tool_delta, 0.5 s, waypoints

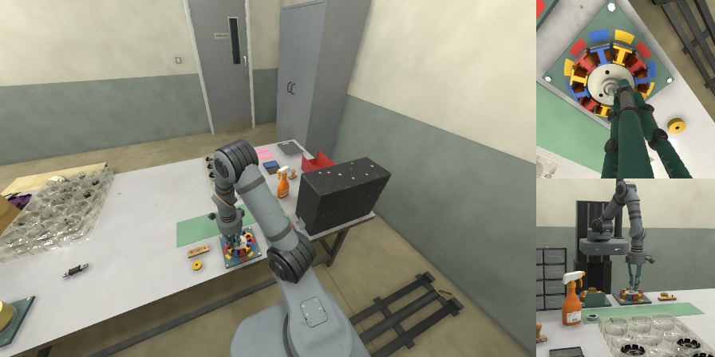R -155 760 444, 0 100 0, 37 0 -93, 20. Base. Camera 821, 0 64 77, 100 0 0

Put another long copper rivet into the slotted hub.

R478492468500500500501 B500500500
